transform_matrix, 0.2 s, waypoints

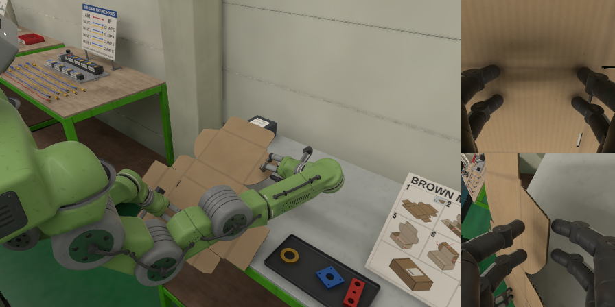R 694 -168 969, 24 86 -45, 51 -51 -70, 27, tips 18 -21 146, 18 22 146, -18 22 146, -18 -21 146. L 442 51 810, 58 -1 -81, 1 100 0, 79, tips 18 47 147, 18 -47 147, -18 -48 147, -18 47 146. Base. Camera -73 -671 1614, 63 56 -54, 67 -75 0
right matrix: 0.828 0.505 0.244 0.694 0.056 -0.507 0.860 -0.168 0.558 -0.698 -0.448 0.969; gripper: 0.027; thumb: 0.018 -0.021 0.146; index: 0.018 0.022 0.146; middle: -0.018 0.022 0.146; ring: -0.018 -0.021 0.146
left matrix: -0.812 0.006 0.583 0.442 0.003 1.000 -0.006 0.051 -0.583 -0.002 -0.812 0.810; gripper: 0.079; thumb: 0.018 0.047 0.147; index: 0.018 -0.047 0.147; middle: -0.018 -0.048 0.147; ring: -0.018 0.047 0.146
base: 0.000 0.000 0.000

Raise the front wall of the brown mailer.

right matrix: 0.828 0.506 0.244 0.695 0.055 -0.505 0.861 -0.154 0.559 -0.699 -0.446 0.969; gripper: 0.023; thumb: 0.018 -0.018 0.146; index: 0.018 0.018 0.145; middle: -0.018 0.018 0.145; ring: -0.018 -0.016 0.146
left matrix: -0.816 0.005 0.578 0.445 0.003 1.000 -0.005 0.052 -0.578 -0.002 -0.816 0.806; gripper: 0.081; index: 0.018 -0.049 0.147; middle: -0.018 -0.047 0.147; ring: -0.018 0.047 0.147
